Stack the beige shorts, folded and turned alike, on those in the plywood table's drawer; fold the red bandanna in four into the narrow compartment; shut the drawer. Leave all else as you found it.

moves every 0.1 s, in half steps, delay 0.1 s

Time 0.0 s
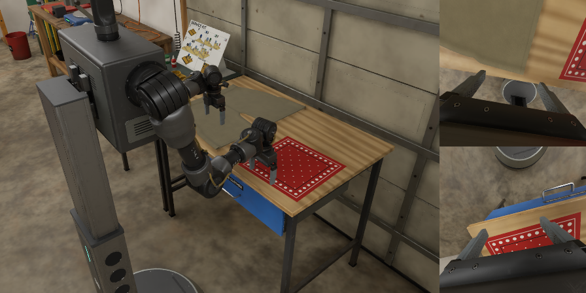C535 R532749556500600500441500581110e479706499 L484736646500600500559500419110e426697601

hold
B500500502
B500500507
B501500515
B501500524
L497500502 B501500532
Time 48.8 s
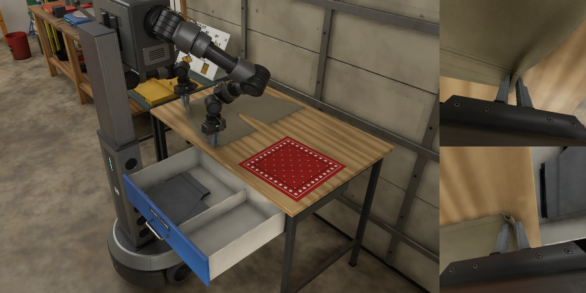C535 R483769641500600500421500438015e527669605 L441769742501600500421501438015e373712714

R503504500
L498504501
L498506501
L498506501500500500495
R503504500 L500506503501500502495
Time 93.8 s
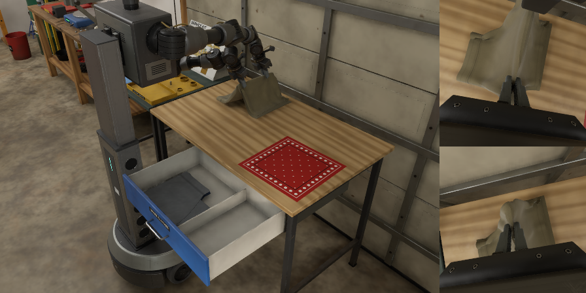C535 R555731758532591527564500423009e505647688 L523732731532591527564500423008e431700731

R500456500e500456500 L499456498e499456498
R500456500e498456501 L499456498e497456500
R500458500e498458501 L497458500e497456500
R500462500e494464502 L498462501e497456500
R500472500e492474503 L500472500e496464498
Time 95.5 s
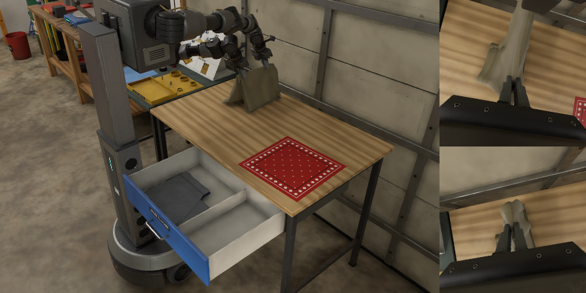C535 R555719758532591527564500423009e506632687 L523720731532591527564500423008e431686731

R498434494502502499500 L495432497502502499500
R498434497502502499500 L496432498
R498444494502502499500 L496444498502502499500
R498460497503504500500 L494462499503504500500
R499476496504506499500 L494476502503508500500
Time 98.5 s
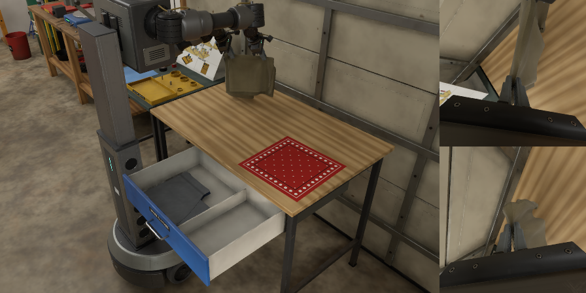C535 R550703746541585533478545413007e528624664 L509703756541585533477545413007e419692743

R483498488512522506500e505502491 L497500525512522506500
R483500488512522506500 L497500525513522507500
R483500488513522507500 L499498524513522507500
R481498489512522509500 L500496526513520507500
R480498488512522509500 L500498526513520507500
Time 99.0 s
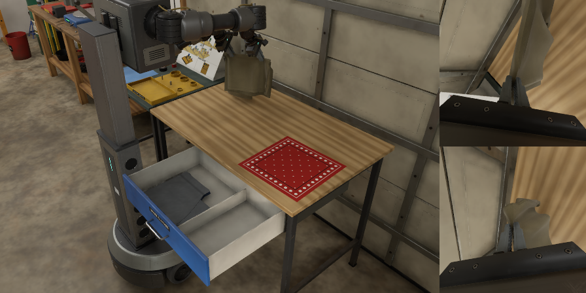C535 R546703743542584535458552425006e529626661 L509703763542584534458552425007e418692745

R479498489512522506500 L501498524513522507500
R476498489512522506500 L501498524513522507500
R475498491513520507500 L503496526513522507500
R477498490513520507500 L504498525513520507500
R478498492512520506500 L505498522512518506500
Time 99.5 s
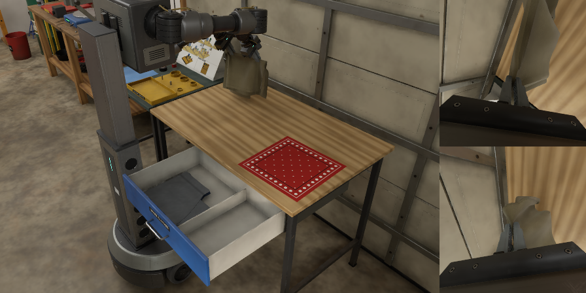C535 R541703741543583536445556438006e530628659 L509703769544583535444556438007e418691747

R479498493511518504500 L505498519511516504500
R483498495508514504500 L502498516508514504500
R486500496505508503490 L501500512507510505500
hold
R498500497501502502500
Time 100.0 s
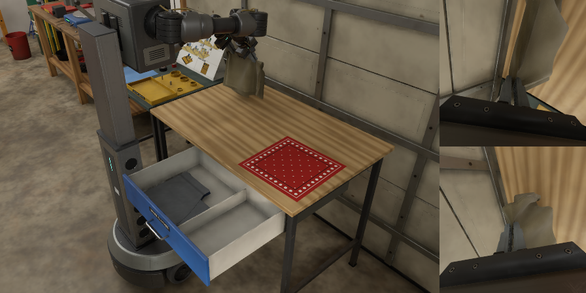C535 R537703739545582536436557449005e530630659 L511703772545582536436557449007e418690750

hold
hold
hold
hold
hold
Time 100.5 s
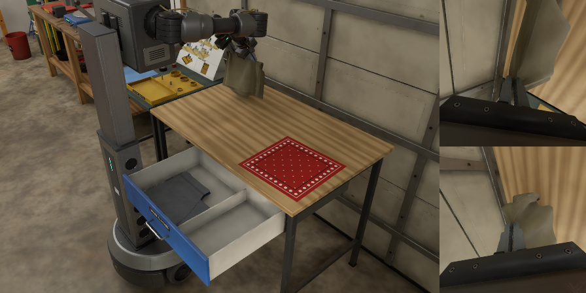C535 R537703739544582536436557449005e530630659 L511703772545582536435557450007e418690750

hold
hold
hold
hold
hold
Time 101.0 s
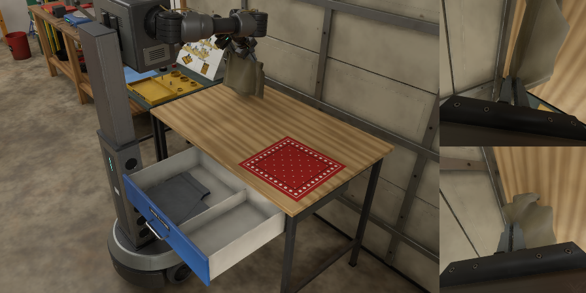C535 R537703739544582536436557449005e530630659 L511703772545582536435557450007e418690750

hold
hold
hold
hold
hold
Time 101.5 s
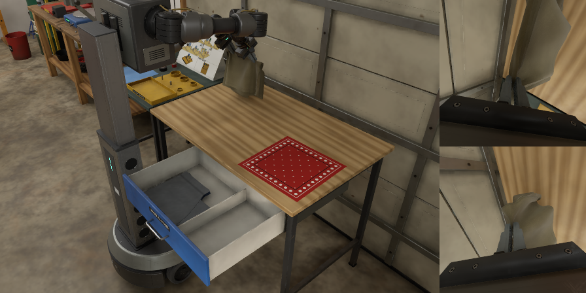C535 R537703739544582536436557449005e530630659 L511703772545582536435557450007e418690750

hold
hold
hold
hold
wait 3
B496500500
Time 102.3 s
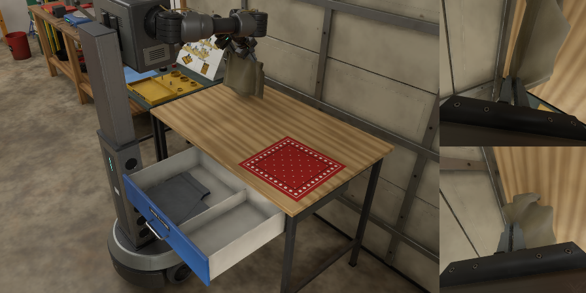C535 R537703739544582536436557449005e530630659 L511703772545582536435557450007e418690750

B489500500
B478500500
B468500500
B459500500
L491492495 B451500501
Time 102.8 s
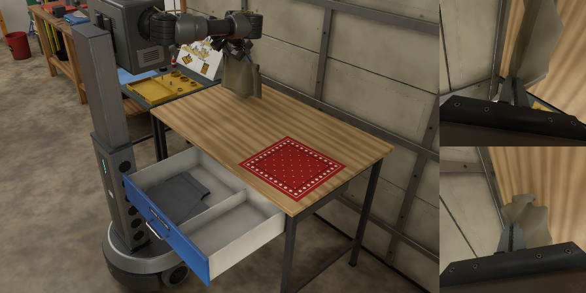C535 R527703732544582536436557449005e520630652 L501703765544582536435557449007e408690742

B444500501
B438500501
B434500501
B429500501
B427500501
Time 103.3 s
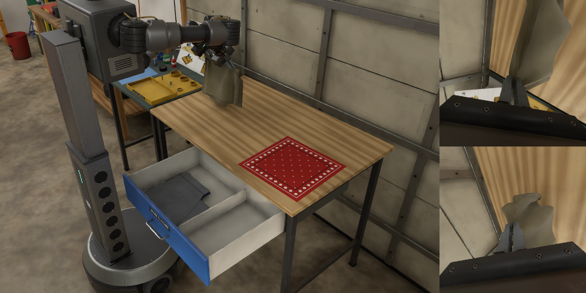C535 R501703712544582536436557449005e495630632 L475703745544582536435557449007e382690722

B428500501
B429500501
B433500501
B437500501
B443500501
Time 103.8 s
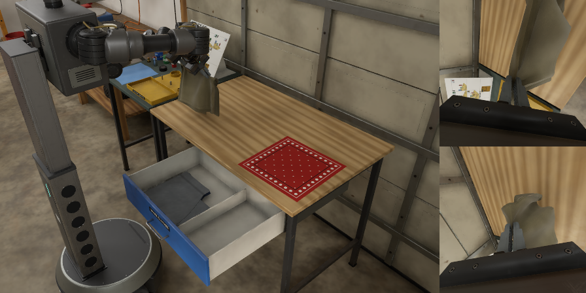C535 R472703690544582537436557449005e466630610 L446703723544582536436557449007e354690699

B449500501
B457500501
B466500501
B476500500
B486500500
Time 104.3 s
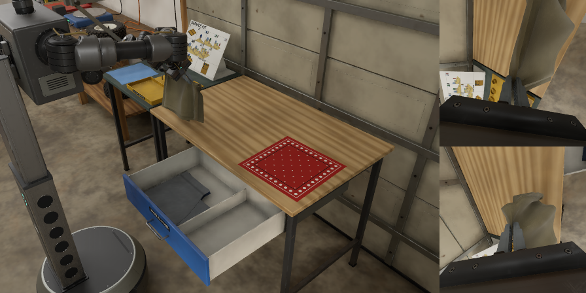C535 R456702677544582537436558449005e450630597 L429702710544582537436558449007e337690686

B494500498
B497500489
B495500473
R501498494 L500498497 B492500457
R500494487 L500494490 B489500444
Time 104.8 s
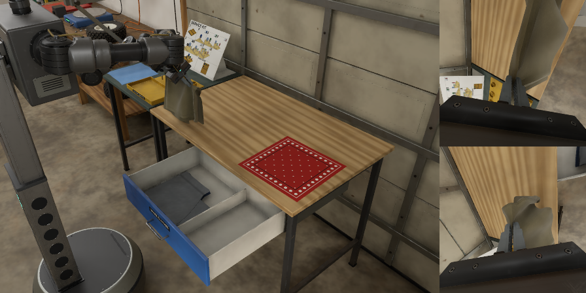C535 R459703667546582533433557453005e448630586 L435704701546582533433557453007e341690682

B487501434
B485501427
R500498497 L499500498 B484501426
B485501426
L497498502 B486501431
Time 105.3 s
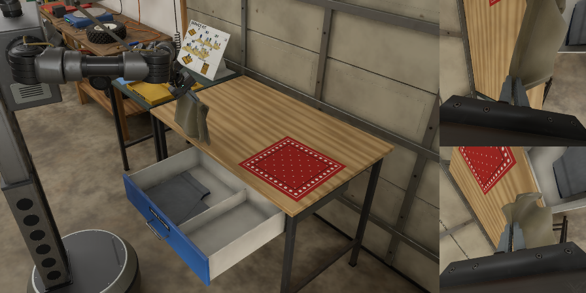C535 R467703617554582520423557473005e436630547 L454703657554582519422557474007e358690668

B488501441
B489500452
R500498503 L498500504 B493500466
R499500506 L499500508 B496500482
R501500507
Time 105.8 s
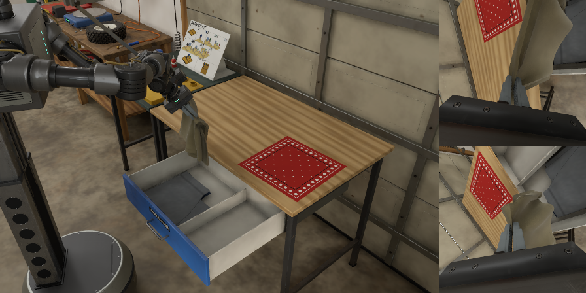C535 R466703594556582513420557484005e424630526 L458703635556582512420557484007e365690658

R501500507 L500502510
hold
hold
hold
hold
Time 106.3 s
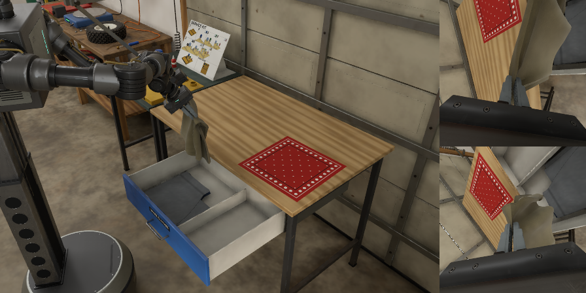C535 R466703595556582513420557483005e424630527 L458703637556582512420557484007e365690658

hold
hold
hold
hold
R499498498 L499498498
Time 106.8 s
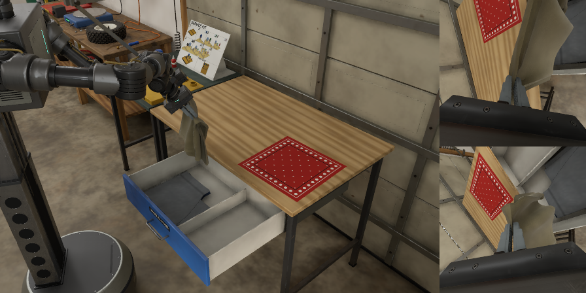C535 R466703595556582512420557483005e424630527 L458703637556582512420557484007e365690658

hold
hold
hold
hold
hold
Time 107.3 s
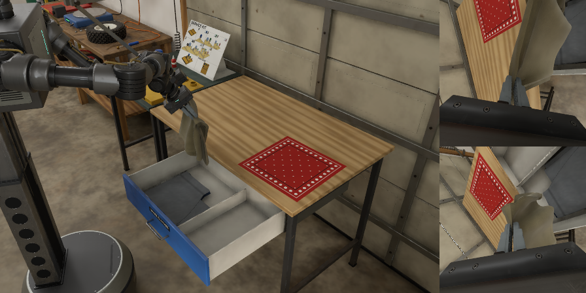C535 R466703595556582512420557483005e424630527 L458703636556582512420557484007e365690658

hold
hold
hold
hold
hold
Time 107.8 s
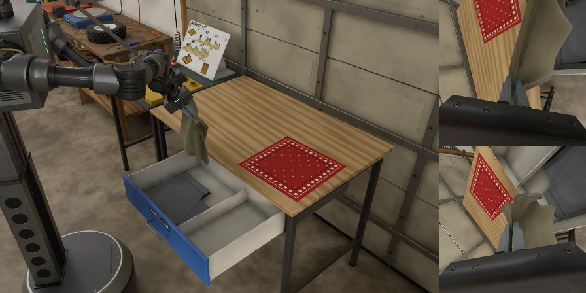C535 R466703595556582512420557483005e424630527 L458703636556582512420557484007e365690658

hold
hold
hold
hold
hold
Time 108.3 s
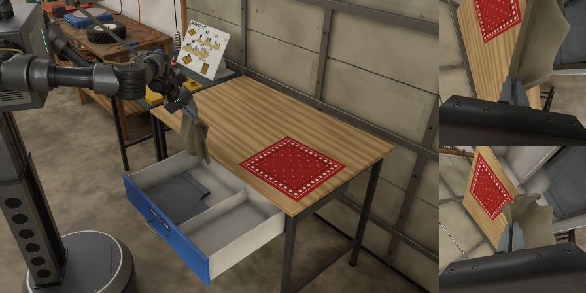C535 R466703595556582512420557483005e424630527 L458703636556582512420557484007e365690658

hold
hold
hold
hold
hold
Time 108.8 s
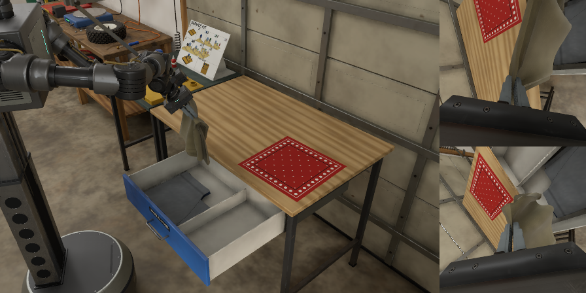C535 R466703595556582512420557483005e424630527 L458703636556582512420557484007e365690658

hold
hold
hold
hold
hold
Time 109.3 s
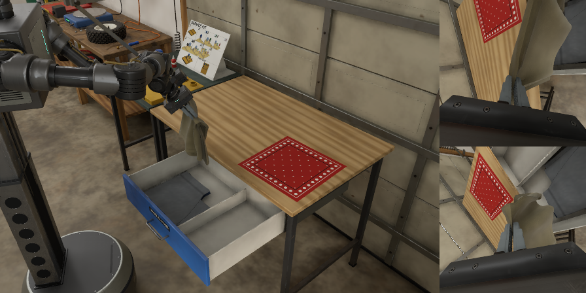C535 R466703595556582512420557483005e424630527 L458703636556582512420557484007e365690658

hold
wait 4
R503498498500496500500 L498500497500496500500
R508498494500492500500 L494500492500492500500
R514500489500486500500 L492500486500484500500
R519502485500482500500 L490500480500480500500
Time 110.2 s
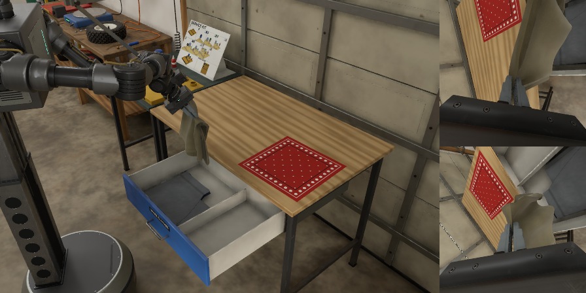C535 R468703594555582516421557478005e424630525 L457703635555582516421557478007e366689658

R522504485500478500500 L491502476500478500500
R522504485500478500500 L491504476500478500500
R522504485500478500500 L491506476500478500500
R523506487502478499500 L490508475500478500500
R524508486502478499500 L491508469500478500500
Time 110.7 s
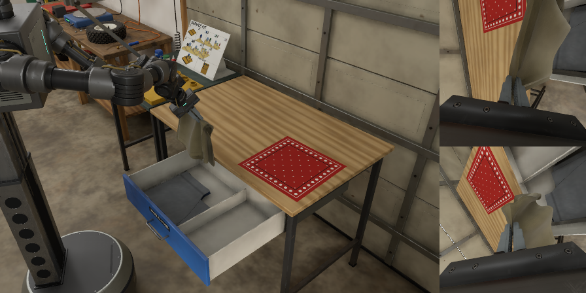C535 R473704591552582524425557465005e424630516 L455704629552582524426557465007e369687658

R526510485500478500500 L491510466500478500500
R524512486500478500500 L493514465501478502500
R523516487500478500500 L494516467501478502500
R518518491502478499500 L495518474500480500500
R512520496500482497500 L495522484499482498500
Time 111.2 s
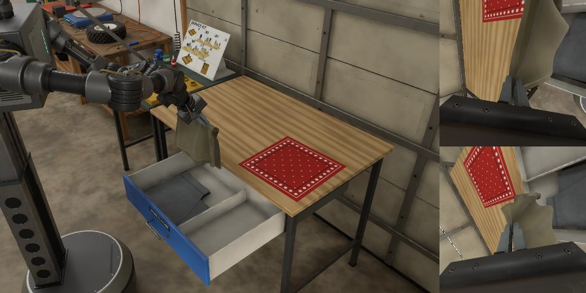C535 R479708588547582533433557453005e423632511 L454708622546582533433557453007e373683653

R503528498496492495500 L497528492498490497500
R498536501493500495500 L497534500493500495500
R497542502492506493500 L497542502492506493500
R497544505491508492500e499520528 L497546505491508495500
R495546504488510491500 L495546504489508493500
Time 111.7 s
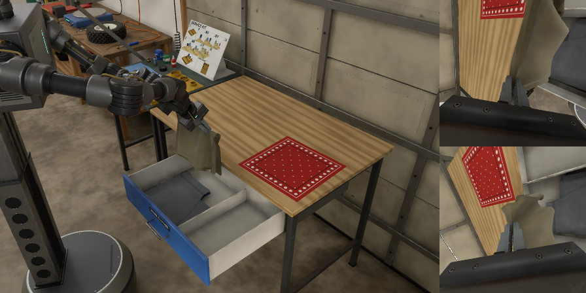C535 R479717588550582529436557449005e423637514 L453717621549582530436557449007e371685656

R497542502487510493500 L496544501487510493500
R496540501484510492500 L497540502487510493500
R495538504484512492500 L495538504485512494500
R494538505483512491500 L495538507484512492500
R495536507483512491500 L495538507484512492500
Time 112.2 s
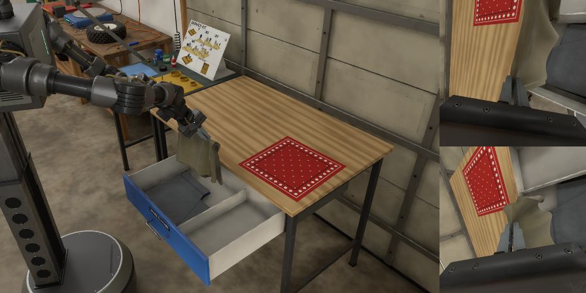C535 R479727589557581515435555448005e422642524 L453727622556582516434555448007e365690663

R495534507484510492500 L495534507487510493500
R495530507487510493500 L494528505488508494500
R495522504491508495500 L495520504489506496500
R494516502492506496500 L495514504492504496500
L498506501
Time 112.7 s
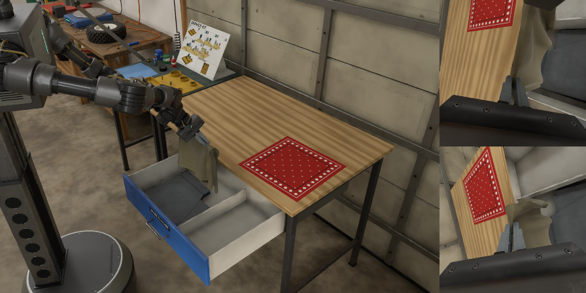C535 R478734590561579502433553448005e420648535 L452733623560580505433553447007e359693669

L497502500499502498500
R500498500499500498500
hold
hold
hold
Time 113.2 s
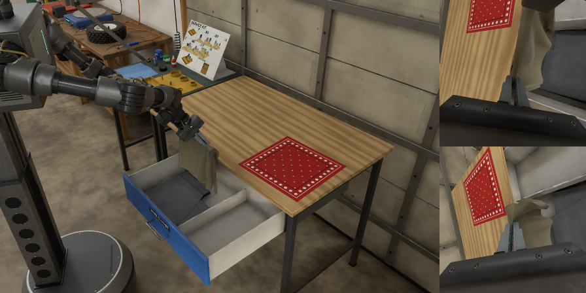C535 R478734590562579501434553447005e419648536 L452734623560580504433553448007e359693670

hold
hold
hold
hold
hold
hold
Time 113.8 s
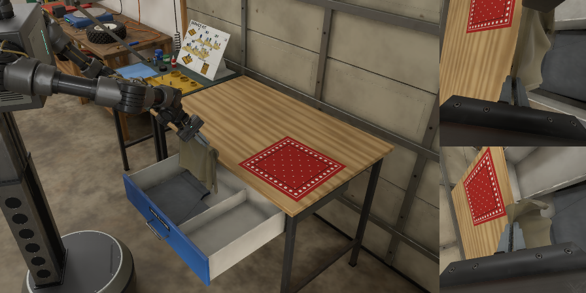C535 R478734590562579501434553447005e419648536 L452734623560580504433553448007e359693670

hold
hold
hold
hold
hold
hold
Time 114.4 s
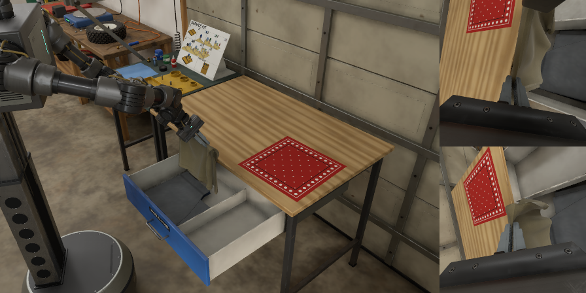C535 R478734590562579501434553447005e419648536 L452734623560580504433553448007e359693670

hold
hold
R499502498497500500500 L502500499499500498500
R500504497496502498500 L502504499497500500500
R503508498493504498500 L503506498496500501500
R505508496489506496500 L503508495494502502500
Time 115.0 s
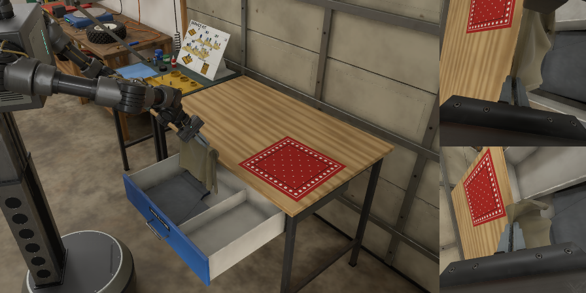C535 R478735590562578499433552447005e419649537 L452735623560580503433552447007e359693669

R506510495488506497500 L505508493
R505508493486506496500 L503510495496502501500
R505508493488506497500 L505508493496500501500
R503508495488506494500 L503508495494500502500
R505510493489506496500 L503508495494502502500
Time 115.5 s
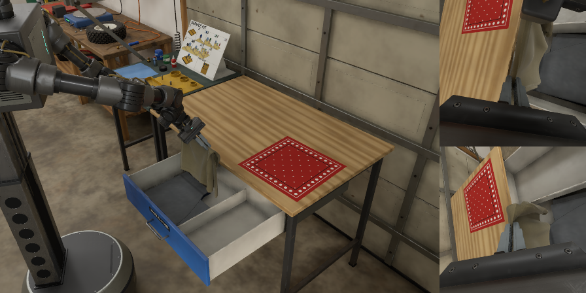C535 R479737589564576488432549445005e416651546 L453737621559581499432549445007e359693667

R503510495486506496500 L503510495494502502500
R505510493488508497500 L505510496494502502500
R505508496489506496500 L503510495
R503508495489506496500 L503506495496500501500
R503506495489504496500 L503506495496500501500
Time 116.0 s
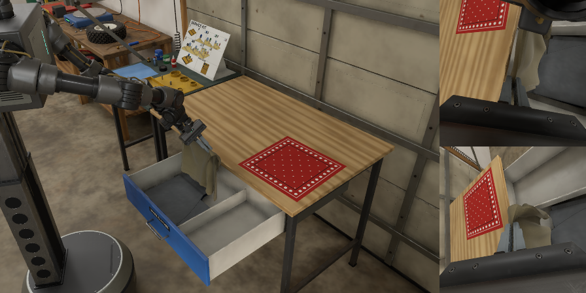C535 R481740588565573478430545444005e412654554 L455740620557582495430545444007e359694665

R502506496492504496500 L503504498
R503502498495504497500 L502504499497502500500
hold
hold
hold
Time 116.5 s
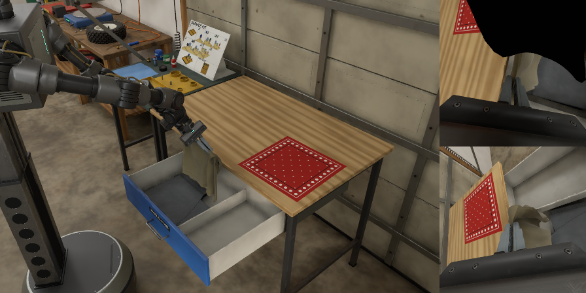C535 R481741587566570473430544444005e409656559 L455741620557582493430544444007e359694665

hold
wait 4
R502506496500498503500 L500504497
R504514492 L503512495501500502500
R507524489502498503500 L505522491
R509530488505496503500 L509528488501498502500
